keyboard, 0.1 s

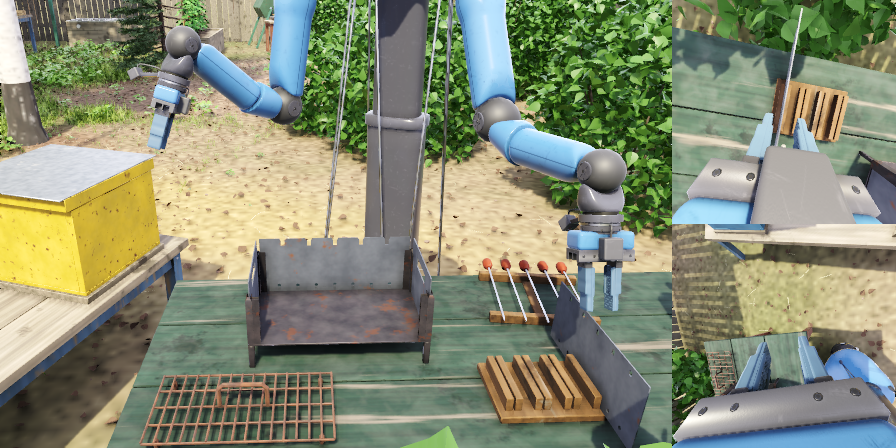R -395 347 1253, -29 92 -26, -9 25 96, 40. L 451 510 850, 2 94 -34, -100 0 -5, 32. Base. Camera 687, 0 40 92, 100 -1 0

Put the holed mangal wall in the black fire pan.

L> f9 s3
